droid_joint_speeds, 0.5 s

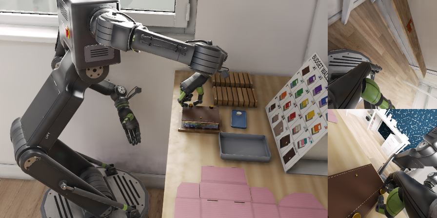R joints 80 46 -104 97 -70 93 50, 345 -238 824, -1 1 -100, -100 3 1, 12, tips 17 28 107, 17 66 108, 6 44 73, -10 40 65, -21 39 59. L joints -19 9 -19 82 67 -59 33, 176 -23 607, -40 -91 -8, -52 16 84, 96, tips 15 12 123, 21 -106 124, 4 -106 125, -13 -107 122, -28 -104 102. Torso joints 408. Base. Camera -338 -1427 1616, 37 78 -51, 91 -41 3

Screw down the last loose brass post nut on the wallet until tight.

[0.22, -0.28, -0.38, 0.45, -0.69, 0.23, -1.07, 0.87, 0.000, 0.000, 0.000, 0.000, 0.000, 0.000, 0.000, 0.000, 0.000, 0.000, 0.000, 0.000, 0.000, 0.000, 0.000, 0.00, 0.00, 0.00, -0.01, 0.00, 0.00, -0.01, 0.00, 0.000, 0.000, 0.000, 0.000, 0.000, 0.000, 0.000, 0.000, 0.000, 0.000, 0.000, 0.000, 0.000, 0.000, 0.000, 0.002, 0.000, 0.000, 0.000]
